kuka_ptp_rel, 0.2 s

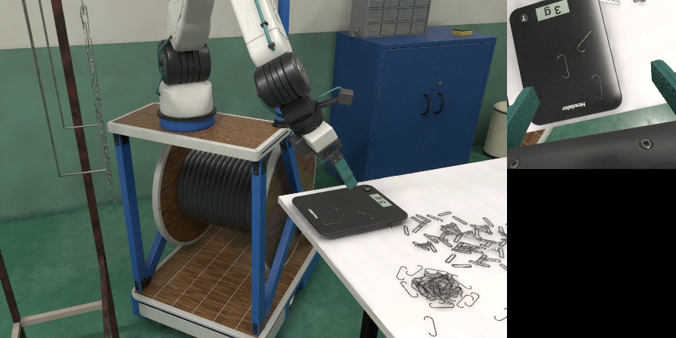R joints -51 30 105 44 50 67, 521 515 150, -37 39 -84, 73 68 0, 110. Camera 1320 714 535, -81 -39 -43, -43 90 0

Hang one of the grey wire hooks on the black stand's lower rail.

PTP_REL {A1 -0.24, A2 1.22, A3 -0.30, A4 0.63, A5 -0.76, A6 -0.70}
